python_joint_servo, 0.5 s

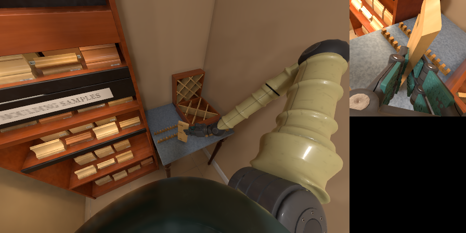R joints 131 59 -7 130 -65 30 -33, 555 -336 986, 64 52 -57, 63 -77 0, 10. Torso joints 839. Base. Head -25 46. Camera 123 -35 1688, 63 -29 -72, -42 -91 0
arm.servo_j([2.292, 1.029, -0.126, 2.271, -1.128, 0.530, -0.573])
arm.gripper.move(0.010)
torso.move(0.839)
base.move(0.000, 0.000, 0.000)
head.move(-0.431, 0.810)

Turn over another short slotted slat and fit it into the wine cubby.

arm.servo_j([2.518, 0.877, -0.201, 2.285, -1.087, 0.291, -0.420])
arm.gripper.move(0.000)
